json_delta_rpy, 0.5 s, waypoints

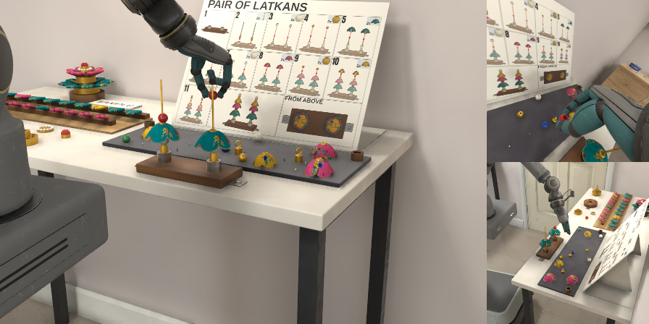R 550 -76 124, 29 12 -95, 33 -94 -2, 5, tips 13 26 104, 13 51 105, 6 37 58. Camera -422 -512 344, 89 35 -31, 36 -93 0

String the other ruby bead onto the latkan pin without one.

{"arm": {"position": {"x": -88.2, "y": -41.7, "z": 63.9}, "rotation": {"roll": 0.0, "pitch": 0.2, "yaw": 2.5}, "grip": 0.00, "thumb": {"thumb_x": 0.3, "thumb_y": 4.0, "thumb_z": -1.0}, "index": {"index_x": 0.4, "index_y": -3.4, "index_z": -0.9}, "middle": {"middle_x": -0.1, "middle_y": -0.1, "middle_z": -0.2}}}
